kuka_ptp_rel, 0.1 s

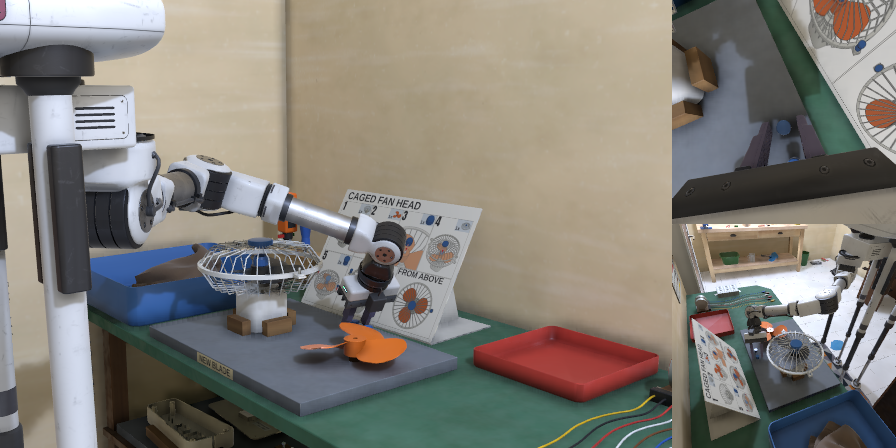R joints -45 91 109 86 117 89 -125, 825 155 42, 11 55 -83, 98 -19 1, 35. Torso joints 668. Base. Camera -232 -1105 530, 61 77 -17, 78 -62 0

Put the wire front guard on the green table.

PTP_REL {A1 -0.25, A2 0.93, A3 -0.75, A4 0.56, A5 -0.74, A6 0.70, A7 0.32}
GRIP(69.4)
